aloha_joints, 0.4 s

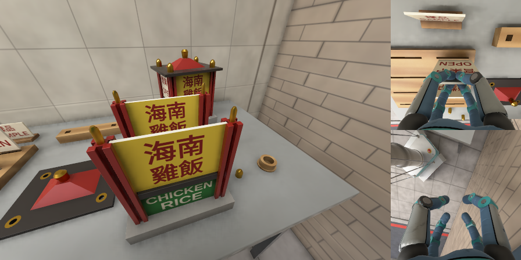R joints 108 114 -93 137 -68 89 -52, 272 -399 323, 0 0 -100, 8 -100 0, 37, tips 0 -25 123, 25 0 124, 0 25 123, -25 0 123. L joints 42 110 -79 93 -67 52 -25, 281 656 126, 0 -1 -100, 98 -20 1, 5, tips 0 9 123, 9 0 122, 0 -10 123, -11 0 123. Torso joints 419. Base. Head 15 35. Camera 162 23 308, 79 21 -57, 26 -97 0
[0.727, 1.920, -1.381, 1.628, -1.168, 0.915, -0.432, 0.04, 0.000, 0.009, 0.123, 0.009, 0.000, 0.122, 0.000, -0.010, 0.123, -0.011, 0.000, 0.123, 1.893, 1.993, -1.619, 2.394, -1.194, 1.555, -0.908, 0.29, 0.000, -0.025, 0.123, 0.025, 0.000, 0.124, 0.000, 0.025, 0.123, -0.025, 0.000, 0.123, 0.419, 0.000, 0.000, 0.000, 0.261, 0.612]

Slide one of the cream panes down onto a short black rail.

[0.795, 2.016, -1.262, 1.908, -1.279, 1.025, -0.351, 0.00, 0.000, -0.001, 0.118, -0.002, 0.000, 0.116, 0.000, 0.004, 0.116, 0.002, 0.000, 0.116, 1.893, 1.994, -1.619, 2.394, -1.194, 1.555, -0.909, 0.29, 0.000, -0.026, 0.123, 0.026, 0.000, 0.123, 0.000, 0.025, 0.123, -0.025, 0.000, 0.123, 0.419, 0.000, 0.000, -0.001, 0.260, 0.612]
